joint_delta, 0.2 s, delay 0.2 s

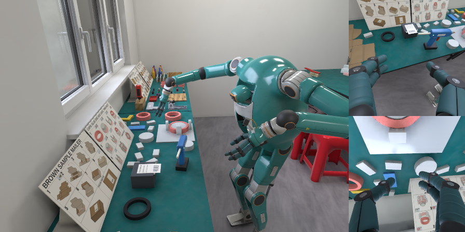R joints 42 70 -34 94 64 -65 -50, 548 -407 149, 43 3 -90, 17 98 11, 50, tips 0 -34 145, 12 33 147, -12 33 147. L joints -20 72 29 126 93 -49 72, 392 371 269, 64 -44 -63, -57 -82 0, 83, tips 0 51 146, 12 -49 147, -12 -50 147. Torso joints 479. Base. Camera 805 1097 761, -22 -89 -39, -97 26 -4

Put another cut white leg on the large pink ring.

R508441466405485542406500t500500501i500500500m500500500 L500499500500500500499501t500500500i500500500m500500500 B500500500
